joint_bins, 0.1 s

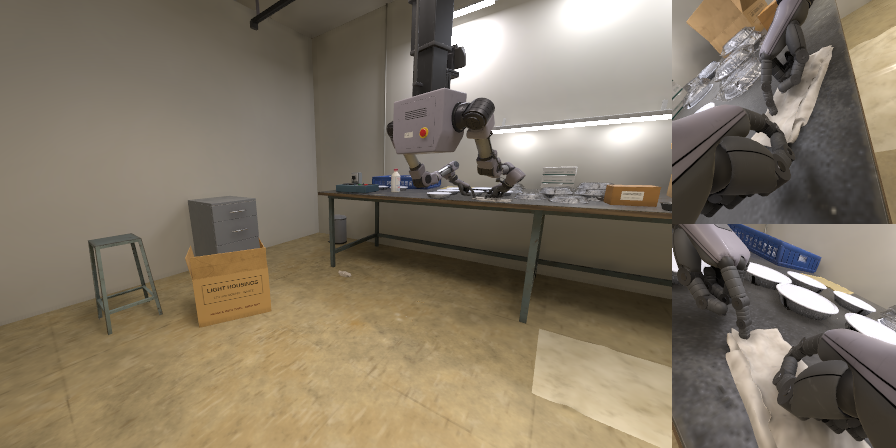R joints 45 -10 47 36 -68 -43, 655 -22 796, -11 31 -95, 68 71 15, 0, tips 33 78 94, 27 111 121, 5 40 64, -11 38 58, -27 36 54. L joints 27 -6 82 24 -78 -43, 610 135 807, 7 -7 -100, -69 72 -10, 0, tips 33 -78 94, 26 -110 121, 5 -40 64, -11 -38 59, -27 -36 55. Torso joints 417. Base. Camera -1119 -854 1037, 55 81 -21, 83 -56 -2

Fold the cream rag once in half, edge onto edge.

128 128 128 128 128 128 0 128 128 128 128 128 128 128 128 128 128 128 128 128 128 128 127 129 131 129 127 128 0 128 128 128 128 128 128 128 128 128 128 128 128 128 128 128 128 128 128 128
